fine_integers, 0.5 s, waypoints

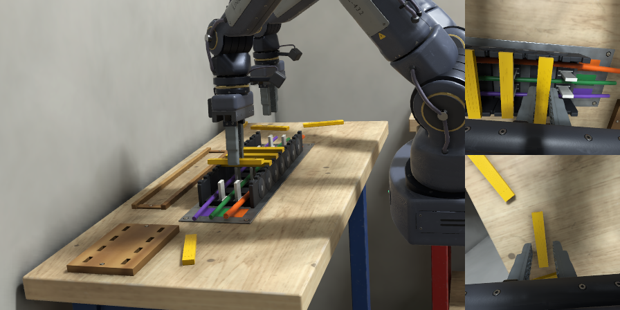R 530 -439 56, 0 0 -100, 22 98 0, 29. L 453 115 77, 0 10 -99, 1 99 10, 17. Base. Camera 42 1360 421, 31 -92 -25, -95 -30 -8
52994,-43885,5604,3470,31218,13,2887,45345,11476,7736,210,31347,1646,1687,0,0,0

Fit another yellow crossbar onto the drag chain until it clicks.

53008,-43889,5587,3469,31222,20,2887,45271,11132,6233,197,31397,1540,0,-18,21,0
